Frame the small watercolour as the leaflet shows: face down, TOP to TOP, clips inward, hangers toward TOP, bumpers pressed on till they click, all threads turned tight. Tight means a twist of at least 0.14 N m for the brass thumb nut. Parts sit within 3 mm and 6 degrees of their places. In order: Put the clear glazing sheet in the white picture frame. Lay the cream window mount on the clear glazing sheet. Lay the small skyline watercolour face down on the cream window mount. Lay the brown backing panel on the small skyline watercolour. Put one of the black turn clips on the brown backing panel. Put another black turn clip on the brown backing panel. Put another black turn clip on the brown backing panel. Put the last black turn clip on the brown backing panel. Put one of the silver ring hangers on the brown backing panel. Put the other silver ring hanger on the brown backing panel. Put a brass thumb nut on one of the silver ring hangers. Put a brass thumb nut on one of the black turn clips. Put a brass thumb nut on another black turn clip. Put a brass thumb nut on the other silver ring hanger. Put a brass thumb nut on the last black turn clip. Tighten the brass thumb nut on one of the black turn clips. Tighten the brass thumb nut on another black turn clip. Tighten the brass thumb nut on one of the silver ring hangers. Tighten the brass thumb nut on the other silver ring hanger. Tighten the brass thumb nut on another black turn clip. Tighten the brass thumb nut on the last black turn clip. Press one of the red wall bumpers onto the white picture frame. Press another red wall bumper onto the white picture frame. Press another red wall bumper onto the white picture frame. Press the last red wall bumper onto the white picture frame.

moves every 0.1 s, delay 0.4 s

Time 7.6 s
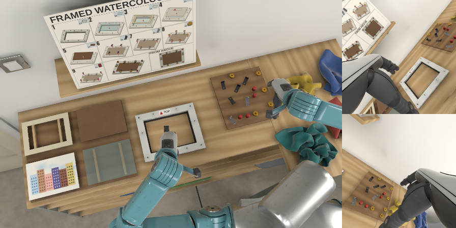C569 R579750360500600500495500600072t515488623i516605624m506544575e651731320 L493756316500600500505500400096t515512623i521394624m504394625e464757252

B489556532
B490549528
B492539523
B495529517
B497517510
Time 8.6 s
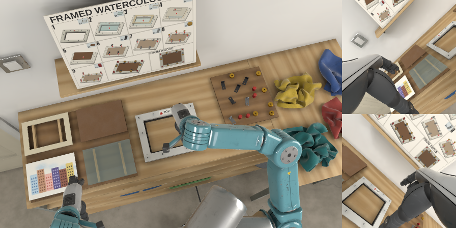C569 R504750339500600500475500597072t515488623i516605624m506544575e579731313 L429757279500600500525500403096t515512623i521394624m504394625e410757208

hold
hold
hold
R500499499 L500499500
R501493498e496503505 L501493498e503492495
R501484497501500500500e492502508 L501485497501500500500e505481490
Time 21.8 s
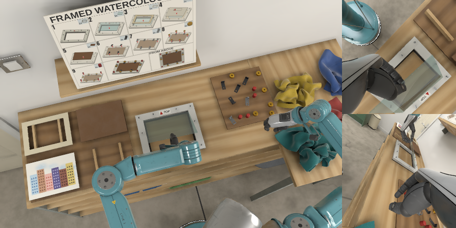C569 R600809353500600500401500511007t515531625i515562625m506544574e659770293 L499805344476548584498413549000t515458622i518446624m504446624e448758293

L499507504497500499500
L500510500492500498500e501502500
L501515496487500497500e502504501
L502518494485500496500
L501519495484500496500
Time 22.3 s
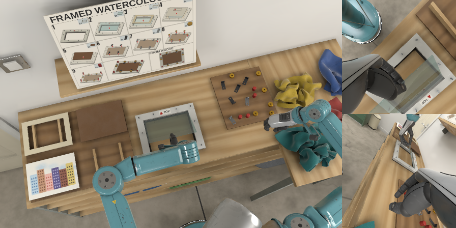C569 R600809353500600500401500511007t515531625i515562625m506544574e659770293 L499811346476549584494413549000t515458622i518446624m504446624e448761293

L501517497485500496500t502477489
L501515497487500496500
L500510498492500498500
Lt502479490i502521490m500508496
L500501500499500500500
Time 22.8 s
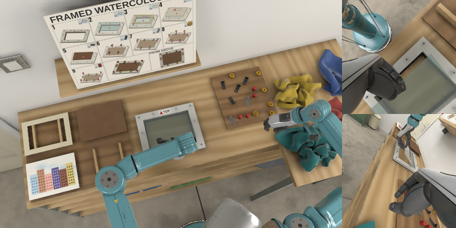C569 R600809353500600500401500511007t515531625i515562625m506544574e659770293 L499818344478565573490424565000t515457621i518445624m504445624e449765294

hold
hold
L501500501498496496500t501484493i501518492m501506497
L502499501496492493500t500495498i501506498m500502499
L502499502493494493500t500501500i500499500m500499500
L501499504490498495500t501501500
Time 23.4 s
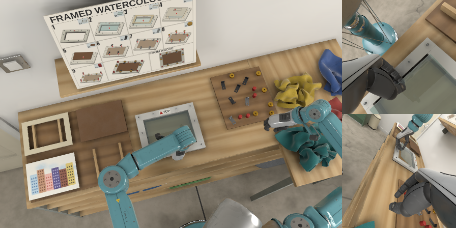C569 R600809353500600500401500511007t515531625i515562625m506544574e659770293 L499824343481576562487435575000t515456621i518443625m503444625e451767294

L500498505487500496500t500502500i500499499m500499499
L499498505486500496500t500503500i500499499m500499499
L499498504487500496500t500508501i500496499m500495499
L498499504487500496500t501518503i501490500m501489500
L499500503488500497500t501524503i502486500m501487499
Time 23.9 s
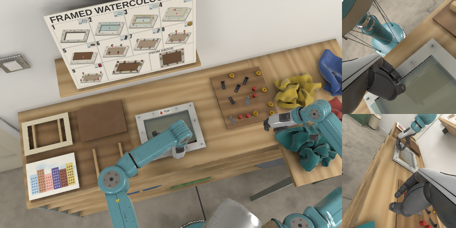C569 R600809353500600500401500511007t515531625i515562625m506544574e659770293 L500823343484583554476444579001t514457621i518440626m503441626e451769294

L500500501490500497500t501516502i503488500m501491500
L501500499492500498500t500506501i502497500
L500500497494500498500t500499500i501502500m500500501
L501500496496500499500m500501500
L501499496i500502500
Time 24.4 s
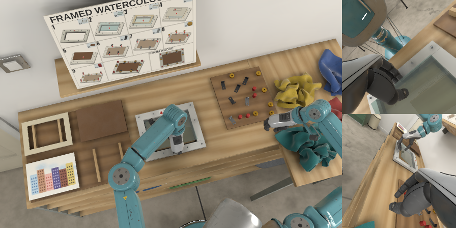C569 R600809353500600500401500511007t515531625i515562625m506544574e659770293 L500823344490594532473467590028t515473624i519429625m504430625e460770297

L501496496m500501500
L501493496
L501488497
L499485497t500498500i500501500m500502500e495489499
L487489496m500501500e485485496
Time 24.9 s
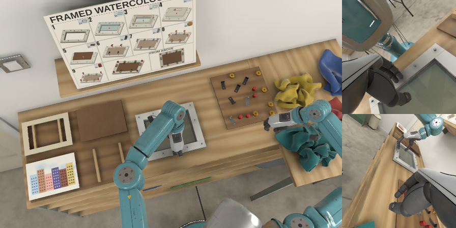C569 R600809353500600500401500511007t515531625i515562625m506544574e659770293 L500823342493597522472477593036t515479624i521427625m504427625e463770298

L472496494501500500500t500491498i500505499m500503499e473489493
L455500492t499500500i500499500m500501500e461495487
L444500490501501500500t500494499i500503500m500503499e455498482
L437499489t500503501i500499501m500500501e454499477
L434499488501501501500t500503501e457499474
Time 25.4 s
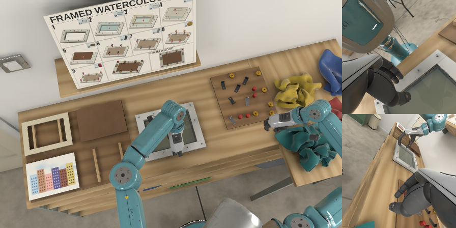C569 R600809353500600500401500511007t515531625i515562625m506544574e659770293 L499817341493597523472476593034t516477624i521428625m504429625e459766297

L433499488e461498473
L433500488501501501500e465498472
L433500489501501501500e469498472
L433499489e474497473
L433499488501500501500e477498475
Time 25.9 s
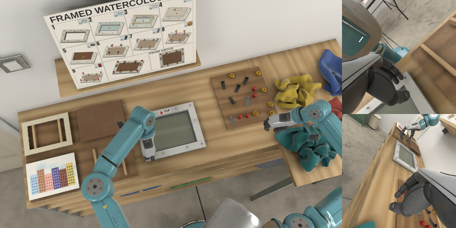C569 R600809353500600500401500511007t515531625i515562625m506544574e659770293 L469817336493596525474474593030t515475624i521430625m504430626e437764287

L434499488502501501500e480498476
L439500489e485498480
L446499491e491497486
L459500493501500501500
L472500496
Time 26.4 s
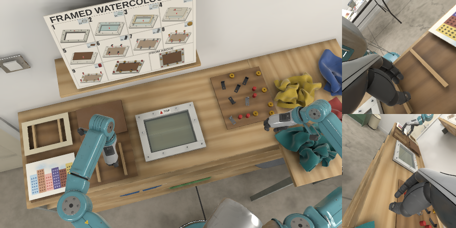C569 R600809353500600500401500511007t515531625i515562625m506544574e659770293 L434817329493596527475472593032t515477624i521429625m504430626e421763273

L486500498
hold
hold
hold
hold
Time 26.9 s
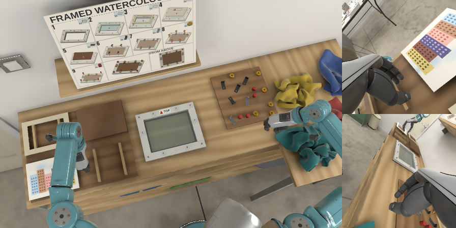C569 R600809353500600500401500511007t515531625i515562625m506544574e659770293 L409817325493595530476470592032t515477624i521429625m504430626e416763266

hold
hold
L501500501
hold
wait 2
B502503500
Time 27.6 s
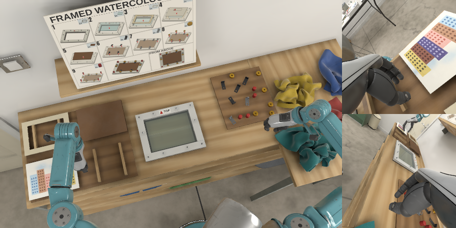C569 R600809353500600500401500511007t515531625i515562625m506544574e659770293 L408817325492595530476469592032t515477624i521429625m504430626e416763266

B508512500
B517525500
B524537499
B529544499
B531547499
B531546500
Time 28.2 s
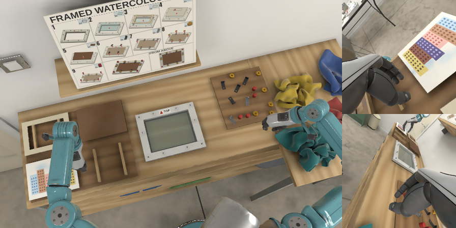C569 R597809354499600500401499511007t515531625i515562625m506544574e657770294 L405816326492595530476469592032t515477624i521429625m504430626e414763267

L500500500 B527541500
B520531500
B512519499
hold
hold
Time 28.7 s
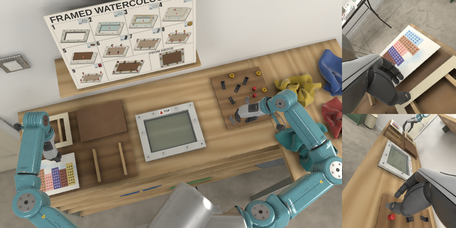C569 R569809364500600500401500511007t515531625i515562625m506544574e631770303 L377817336492595530476469592032t515477624i521429625m504430626e388763276

hold
hold
hold
L500500500
hold
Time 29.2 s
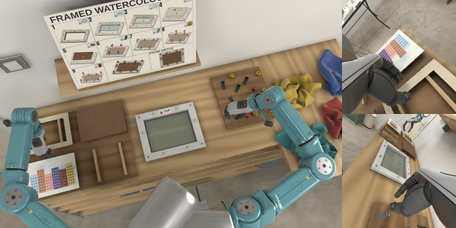C569 R562809366500600500401500511007t515531625i515562625m506544574e621770306 L370816339492595530476469592032t515477624i521429625m504430626e377763280

hold
L499508500
L499515500
L498518500
L499516500
L499515500
L500512500501500500500
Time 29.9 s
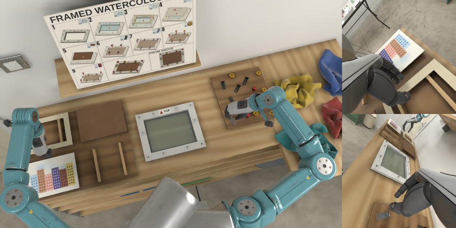C569 R562809366500600500401500511007t515531625i515562625m506544574e621770306 L369818339492595530476469592032t515477624i521429625m504430626e377763280

L499507501506500501500
L499502502511500503500t500497500i500503500m500502500
L499499501515500504500t500496499m500502499
L500500501516500504500t501490498i500506499m500504499
L500500499514500503500t502481495i500511497m500507498
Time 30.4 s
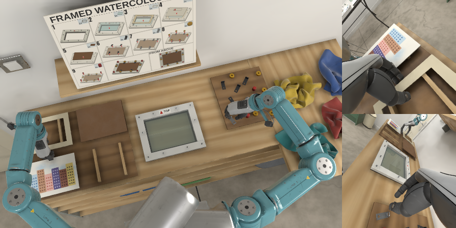C569 R562809366500600500401500511007t515531625i515562625m506544574e621770306 L369826339492595530476469592032t515477624i521429625m504430626e377767280

L501501498512500503500t503474491i499517494m500509497
L500501497511500503500t502478492i499515495m500508497
L500500497510500503500t500491497i500509497m500504499
L501498496511500503500
L501496496512500503500t501489496i500509497m500503499
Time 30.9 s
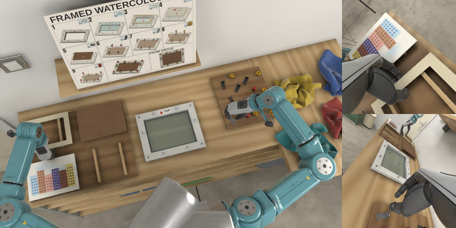C569 R562809366500600500401500511007t515531625i515562625m506544574e621770306 L369825340487585551479447582015t516466622i521437624m504436624e371767268

L500494496511500502500t501485493i499511496m500504498
L500491497509500502500t502484493i499511496
L501489497507500502500t502484492
L501489498506500502500t502482492i500514495m501507498
L500488500504500501500i500515494
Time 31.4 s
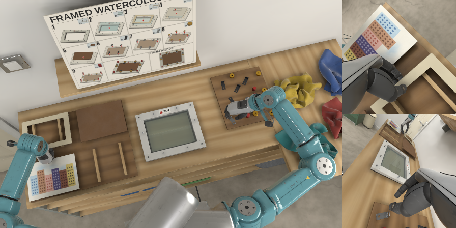C569 R562809366500600500401500511007t515531625i515562625m506544574e621770306 L369823339483572567482431570001t516459621i521443623m504442623e367767257

L499487502503500500500t502482492m500507498
L499485503t502480491i498515494m500508498
L499483505e501492505
L498479510502500501500t502479490i499515494
L498474515505500502500t502477489i501516493
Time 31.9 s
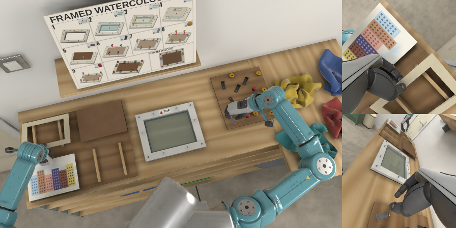C569 R562809366500600500401500511007t515531625i515562625m506544574e621770306 L369817338480562576484422560000t516457621i521444623m505443623e365766250

L508474516506500502500
L523476515506500501500
L543485508504500501500t502476488m500508496
L558494502
L564500499501500500500e507496524
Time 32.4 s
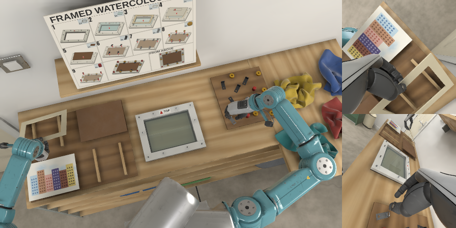C569 R562809366500600500401500511007t515531625i515562625m506544574e621770306 L368807343480559578485419557000t516457622i521445623m504445624e366763252

L565501498501500500500
L565500498501500500500
L565500498
L565501498501500500500
L565501498
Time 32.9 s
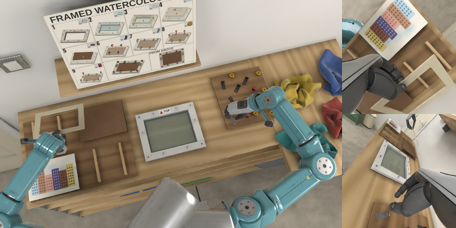C569 R562809366500600500401500511007t515531625i515562625m506544574e621770306 L391800346479553582487415552000t517458622i523446623m504445624e368761261

L565500498501501500500e534493545
L565500498
L565500498501500500500
L565501499
L565500499501500500500
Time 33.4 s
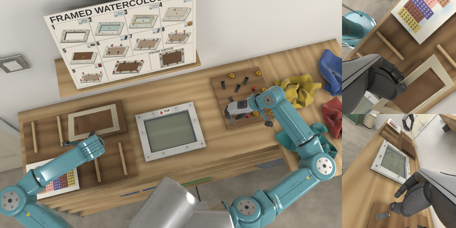C569 R562809366500600500401500511007t515531625i515562625m506544574e621770306 L426800345478552583487414550000t517458622i523446623m504445624e378760281

L565500498
L564500498501501500500
L564501498
L561502498501501500500e557488512
L555504498e553484506
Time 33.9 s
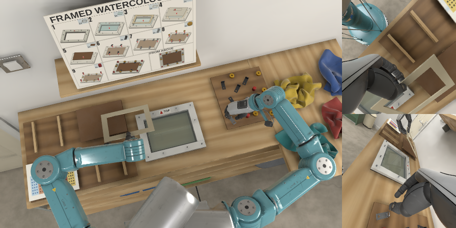C569 R562809366500600500401500511007t515531625i515562625m506544574e621770306 L460800344478550584488413549000t517458622i523446623m504445624e403758303

L541506498
L527509499501500499500
L513507500
hold
hold
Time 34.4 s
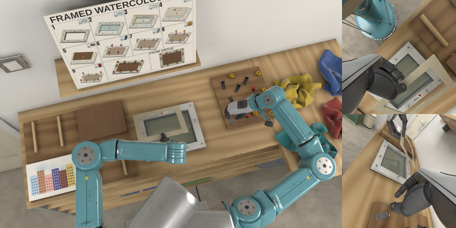C569 R562809366500600500401500511007t515531625i515562625m506544574e621770306 L493801343478549584488413548000t517458622i523446623m504445624e434754312

hold
hold
hold
hold
Lt503475487i497516493
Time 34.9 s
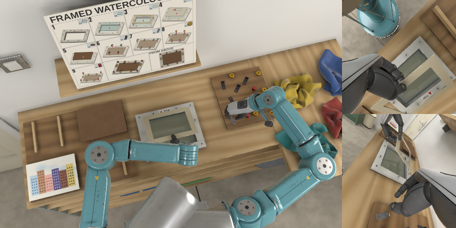C569 R562809366500600500401500511007t515531625i515562625m506544574e621770306 L500803343478548585488412547000t517458622i523446623m504445624e442754312

hold
hold
L500513499
L501525498500500499500i493516492
L501528498e499521502
L500523499500500499500e498525501
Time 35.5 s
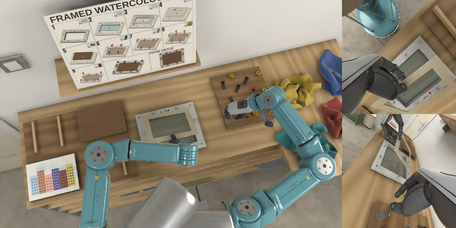C569 R562809366500600500401500511007t515531625i515562625m506544574e621770306 L500803343478548585488413547000t517458622i526447623m504445624e441754313

L499518502500500499500
L499512504
L499509505497500499500
L499506505493500498500
L499508503487500496500
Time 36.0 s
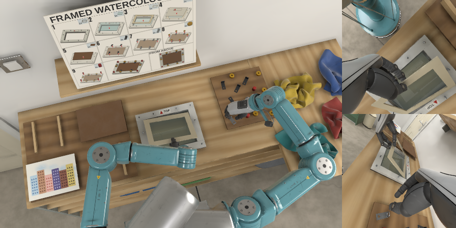C569 R562809366500600500401500511007t515531625i515562625m506544574e621770306 L500815343479549585487413547000t517458622i526448624m504445624e441763313

L500511501482500495500t503474487i494517491m501509496
L500511501480500495500
L500510501481500496500e500505500
L500506501488500497500i499517492
hold
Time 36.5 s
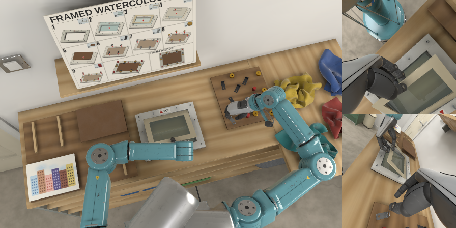C569 R562809366500600500401500511007t515531625i515562625m506544574e621770306 L500820344481560577483420558000t517458622i526447624m503445624e439767313

Lt507477488i503517493m501511494
hold
hold
L499500500499501500500t505478489i498520490
L498500500i496521489
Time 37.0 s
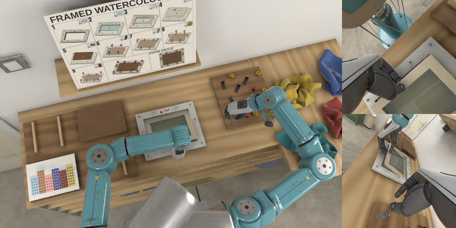C569 R562809366500600500401500511007t515531625i515562625m506544574e621770306 L500824344484576563479435573000t513456621i516444624m503444625e439770313

hold
L498501500499501500500i501519491
hold
hold
Li503517492m502512493
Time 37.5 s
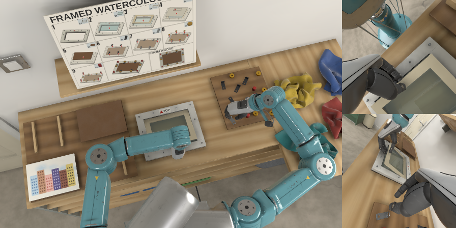C569 R562809366500600500401500511007t515531625i515562625m506544574e621770306 L500824344485576563480435574000t516456621i520444625m504444625e439770313

hold
Lt505483493i502514495m501509495
L502500501497501500500t501494498i500505498m499504498
L504499502495502500500t499501500i498500500m498500500
L503499502492502499500t499502500i498500500m499499500
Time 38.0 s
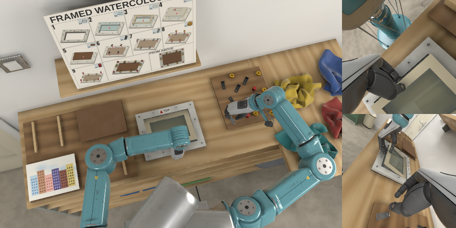C569 R562809366500600500401500511007t515531625i515562625m506544574e621770306 L499824344485576563481435574000t515456621i518443625m505443625e438770313

L501498503489501498500t499502500i498500499m499499499
L500498504487500497500t499503500i499499499m499498499
L499498505486500497500t500508501i499496499m500494499e507498499
L499499504486500497500t500518502i501489499m500489499e509493500
L499499504487500497500t501523502i502485499m501488499e510495500
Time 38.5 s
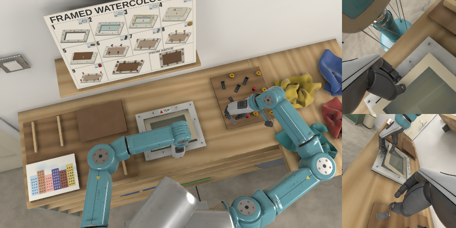C569 R562809366500600500401500511007t515531625i515562625m506544574e621770306 L500823344487582556482442580001t515457621i517440626m504441626e440770313

L500500503489500497500t501516502i502490500m501492500
L500499501490500498500t500506501i503498501
L500500498492500498500i503503501
L501500497493500498500e505499499
L501500497t500499500
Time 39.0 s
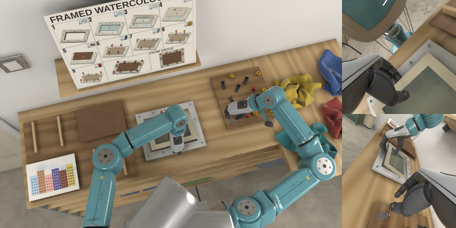C569 R562809366500600500401500511007t515531625i515562625m506544574e621770306 L500823345492593535479464591034t515477623i518426624m504429625e445769313

L501499497e499494500
L501497495
L500493495
L500488497
L498485497t500498500i500502500m500502500
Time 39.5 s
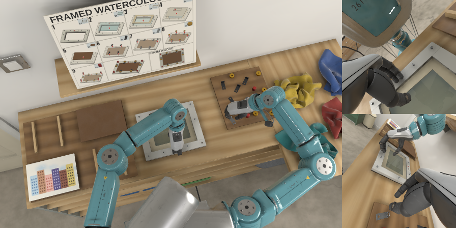C569 R562809366500600500401500511007t515531625i515562625m506544574e621770306 L501823344495597523479476595036t515479624i521428625m504427625e448769312

L487489494501500501500t500496500i500504500m500504500
L472496490502500501500t500496500i500504500
L455500486503499501500t500496500i500504500m500504500e444499497
L443500482504499501500t500497500i500504500m500504500e433498491
L436499479504500501500t500497500m500504500e429498484
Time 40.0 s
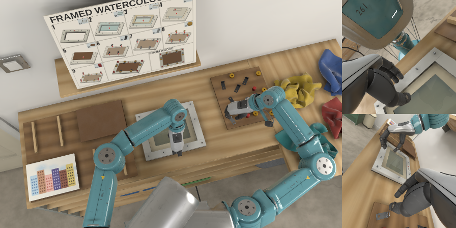C569 R562809366500600500401500511007t515531625i515562625m506544574e621770306 L500818342495597524479475595034t515478624i521429625m504428625e446766313

L433500477504500501500t500501500i499500500m500499500e431498477
L432501478504499501500t501493499i500504499m500501500e434498470
L432500478505499502500t500499500i500501500e438498464
L432500477505500502500t500496500i500503500e442499458
L432500478504500502500t501489497i500507498m500504499e446499452
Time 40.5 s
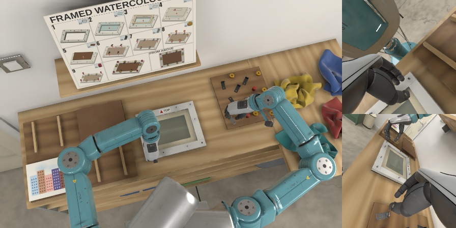C569 R562809366500600500401500511007t515531625i515562625m506544574e621770306 L473817333493595531479468592023t515473624i521435625m505434625e417765310

L432500478504500502500t500499500i500501500m499500500e452498447
L432500478504500502500t499503501i500497501m500500501e457498441
L432500478505499502500m500499501e464499438
L433500478505499502500e471499436
L433500478505500502500e478499434
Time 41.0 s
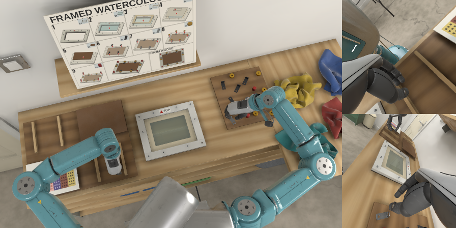C569 R562809366499600500401500511007t515531625i515562625m506544574e621770306 L437817322491591540479459588011t516465623i521441624m504437624e385764289

L433499479505500502500t500501500
L433500478505499502500
L434500478504499502500
L438500480504500502500
L445500482504500502500
